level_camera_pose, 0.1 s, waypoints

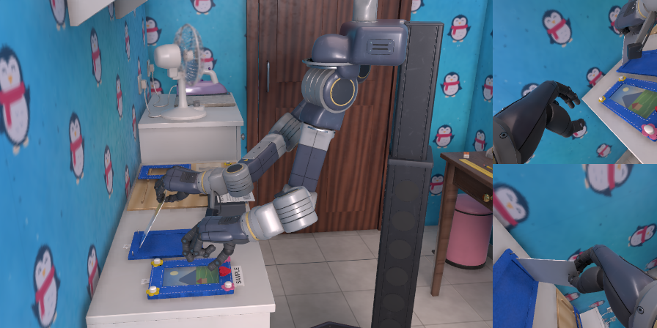R -226 497 1153, -52 67 54, -83 -54 -13, 0, tips 15 41 124, 24 54 125, 7 53 125, -10 43 56, -22 42 51. L -93 497 832, -41 91 10, 88 42 -21, 30, tips 15 -24 124, 24 -69 125, 6 -70 126, -10 -40 67, -21 -39 60. Base. Camera 640, 0 33 94, 100 0 0
R443624538448567554417446487000t500500500i500500500m500500500r500500500l500500500 L477624458459591510588542479030t500500500i500500500m500500500r500500500l500500500 B500500500

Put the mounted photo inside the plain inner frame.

R442628538t500510497i499495498m499494497l501499501 L477624458459591510588542478031
